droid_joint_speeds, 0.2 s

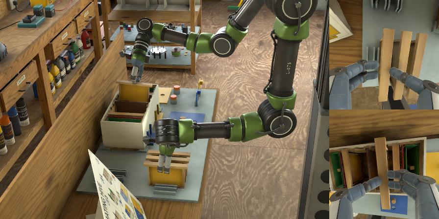R joints 12 26 74 50 -97 82, 655 -231 201, 20 14 -97, 2 -99 -14, 10, tips 0 -14 128, 12 14 130, -12 14 131. L joints 15 -5 98 50 -98 76, 452 208 104, 14 -16 -98, -2 -99 15, 20, tips 0 19 129, 12 -18 130, -12 -18 131. Torso joints 825. Base. Camera 196 1521 1089, 16 -85 -49, -99 -16 -4

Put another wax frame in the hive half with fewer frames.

[0.00, 0.05, -0.39, -0.01, 0.21, -0.25, 1.00, 0.000, 0.000, 0.000, 0.000, 0.000, 0.000, 0.000, 0.000, 0.000, 0.00, -0.01, 0.01, 0.00, 0.00, 0.00, 0.85, 0.000, 0.000, 0.000, 0.000, 0.000, 0.000, 0.000, 0.000, 0.000, 0.000, 0.000, 0.000, 0.00]
